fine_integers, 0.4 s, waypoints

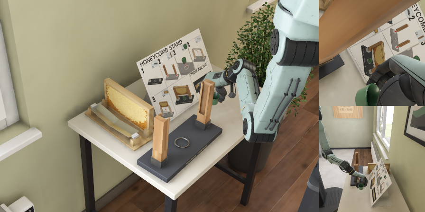R 446 -454 84, 2 -34 -94, 100 7 0, 46, tips 20 23 148, 31 87 150, 8 88 150, -13 51 68. Base. Camera -91 1030 1233, 37 -69 -61, -86 -51 5
44604,-45430,8363,19535,20968,-3460,4605,1974,2257,14837,3090,8697,14973,811,8847,14969,-1335,5067,6756,0,0,0

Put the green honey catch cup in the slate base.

49512,-41614,15928,17506,22629,-3096,3106,1984,3349,14661,3017,8196,14878,804,8196,14761,-1333,5071,6746,8,0,0
